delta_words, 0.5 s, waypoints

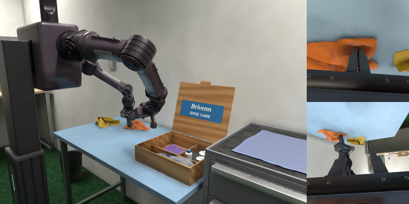R -82 324 1114, -45 53 72, -85 0 -52, 49. L -176 498 1518, -1 94 34, -92 -14 37, 2. Base. Camera 523, 0 21 98, 100 0 0

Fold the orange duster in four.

R right 0 L right 3 up 29 near 1 tipnear 2 tipright 4 close 2 B500500500
